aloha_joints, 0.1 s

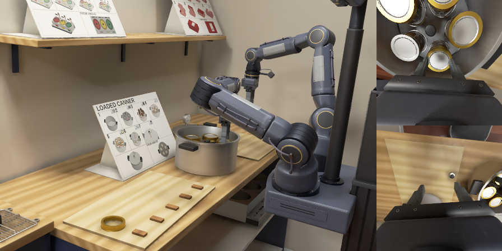R joints -15 14 -29 92 -14 72 -18, 430 -339 232, 0 0 -100, -17 99 0, 76. L joints -1 67 65 90 -68 87 -86, 421 -65 126, 0 0 -100, 23 -97 0, 53. Torso joints 537. Base. Camera -241 1505 613, 46 -85 -25, -87 -49 7
[-0.010, 1.169, 1.141, 1.567, -1.192, 1.521, -1.501, 0.48, -0.263, 0.240, -0.498, 1.612, -0.238, 1.251, -0.323, 0.69, 0.537, 0.000, 0.000, 0.000]

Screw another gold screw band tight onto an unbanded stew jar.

[0.019, 1.220, 1.164, 1.584, -1.248, 1.530, -1.912, 0.48, -0.263, 0.241, -0.498, 1.607, -0.237, 1.255, -0.323, 0.69, 0.537, 0.000, 0.000, 0.000]
